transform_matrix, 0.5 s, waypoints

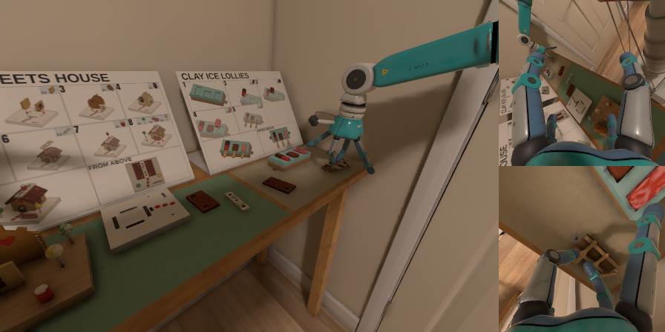R 471 -537 37, 11 1 -99, 14 -99 0, 14, tips 0 -14 123, 94 0 110, 0 13 123, -95 0 110. L 376 118 265, -19 -82 -54, -97 25 -4, 126, tips 0 73 123, 73 0 123, 0 -73 123, -73 0 123. Base. Camera 155 -49 265, 77 -48 -43, -53 -85 0
right matrix: 0.984 0.142 0.108 0.471 0.141 -0.990 0.013 -0.537 0.109 0.002 -0.994 0.037; gripper: 0.014; thumb: 0.000 -0.014 0.123; index: 0.094 0.000 0.110; middle: 0.000 0.013 0.123; ring: -0.095 0.000 0.110
left matrix: -0.167 -0.967 -0.195 0.376 -0.516 0.254 -0.818 0.118 0.840 -0.036 -0.541 0.265; gripper: 0.126; thumb: 0.000 0.073 0.123; index: 0.073 0.000 0.123; middle: 0.000 -0.073 0.123; ring: -0.073 0.000 0.123
base: 0.000 0.000 0.000

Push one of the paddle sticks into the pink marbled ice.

right matrix: 0.982 0.156 0.108 0.469 0.155 -0.988 0.015 -0.538 0.109 0.002 -0.994 0.025; gripper: 0.010; thumb: 0.000 -0.010 0.123; index: 0.097 0.000 0.108; middle: 0.000 0.010 0.123; ring: -0.097 0.000 0.108
left matrix: -0.168 -0.966 -0.195 0.376 -0.516 0.254 -0.818 0.117 0.840 -0.037 -0.541 0.265
